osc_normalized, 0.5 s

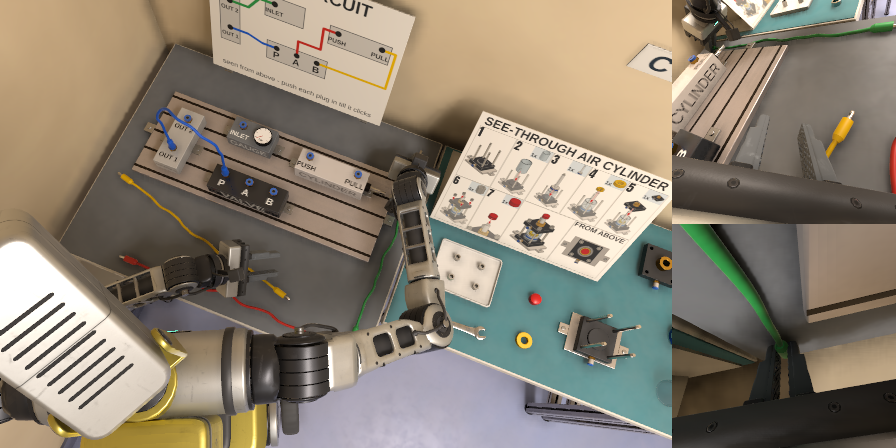R 535 -532 16, 66 -31 -68, 43 90 1, 10. L 284 -171 51, 18 -83 -52, -84 15 -53, 33. Base. Camera 15 -221 1182, 30 -8 -95, -6 -100 6

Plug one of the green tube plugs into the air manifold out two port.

[-0.080, 0.181, 0.384, 0.351, -0.059, -0.092, 1.00, 0.000, 0.000, 0.000, 0.000, 0.000, 0.000, 0.40, 0.000, 0.000, 0.000]
